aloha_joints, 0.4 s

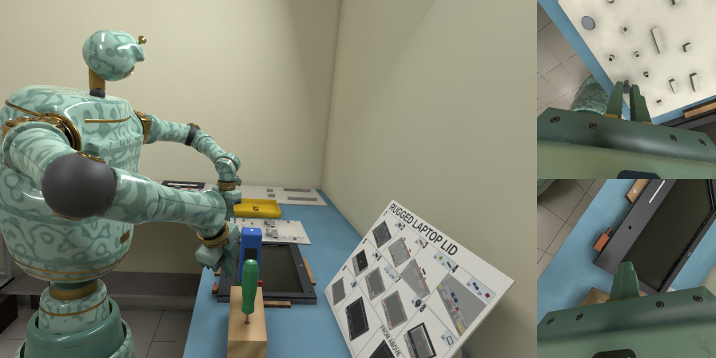R joints 98 51 -111 117 -119 48 -93, 474 -133 73, 24 44 -86, 41 76 50, 0. L joints 82 71 -94 122 -133 91 81, 390 324 42, 0 1 -100, 82 -57 0, 12. Torso joints 288. Base. Camera 574 -948 488, -3 98 -21, 100 4 7
[1.439, 1.243, -1.643, 2.132, -2.319, 1.588, 1.418, 0.11, 1.716, 0.887, -1.936, 2.045, -2.072, 0.833, -1.624, 0.00, 0.288, 0.000, 0.000, 0.000]

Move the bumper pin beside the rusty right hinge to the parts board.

[1.424, 1.237, -1.647, 2.122, -2.325, 1.571, 1.425, 0.25, 1.716, 0.887, -1.936, 2.045, -2.072, 0.833, -1.624, 0.00, 0.288, 0.000, 0.000, 0.000]
